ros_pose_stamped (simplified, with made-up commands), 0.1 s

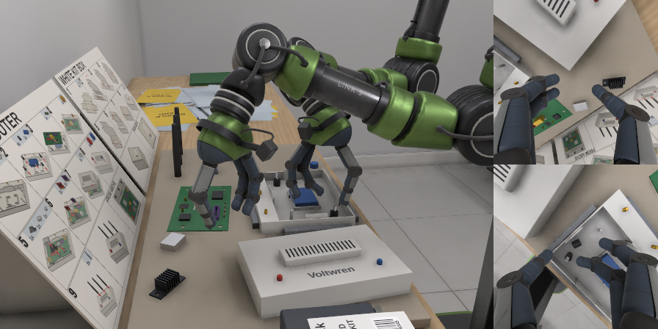R 433 80 77, 9 22 -97, 79 -61 -7, 51, tips 0 -44 146, 12 42 147, -12 7 139. L 608 186 109, 1 0 -100, 76 65 1, 48, tips 0 33 145, 12 -32 146, -12 -32 146. Base. Camera 643 804 435, -10 -92 -38, -99 11 -1
right_pose: {position: {x: 0.4325, y: 0.0797, z: 0.0770}, orientation: {x: -0.893, y: -0.433, z: -0.090, w: 0.082}}
right_gripper: {position: 0.0511}
right_thumb: {thumb_x: 0.0000, thumb_y: -0.0436, thumb_z: 0.1457}
right_index: {index_x: 0.0115, index_y: 0.0423, index_z: 0.1468}
right_middle: {middle_x: -0.0115, middle_y: 0.0071, middle_z: 0.1388}
left_pose: {position: {x: 0.6084, y: 0.1860, z: 0.1090}, orientation: {x: 0.417, y: 0.909, z: 0.005, w: 0.005}}
left_gripper: {position: 0.0484}
left_thumb: {thumb_x: 0.0000, thumb_y: 0.0334, thumb_z: 0.1450}
left_index: {index_x: 0.0115, index_y: -0.0323, index_z: 0.1464}
left_middle: {middle_x: -0.0115, middle_y: -0.0320, middle_z: 0.1463}
base: {forward: 0.0000, left: 0.0000, turn_left: 0.000}

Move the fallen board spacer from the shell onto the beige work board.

right_pose: {position: {x: 0.4327, y: 0.0797, z: 0.0768}, orientation: {x: -0.893, y: -0.433, z: -0.090, w: 0.082}}
right_gripper: {position: 0.0489}
right_thumb: {thumb_x: 0.0000, thumb_y: -0.0439, thumb_z: 0.1457}
right_index: {index_x: 0.0115, index_y: 0.0426, index_z: 0.1468}
right_middle: {middle_x: -0.0115, middle_y: 0.0011, middle_z: 0.1358}
left_gripper: {position: 0.0486}
left_thumb: {thumb_x: 0.0000, thumb_y: 0.0336, thumb_z: 0.1450}
left_index: {index_x: 0.0115, index_y: -0.0326, index_z: 0.1464}
left_middle: {middle_x: -0.0115, middle_y: -0.0323, middle_z: 0.1463}
base: {forward: 0.0001, left: 0.0001, turn_left: 0.000}
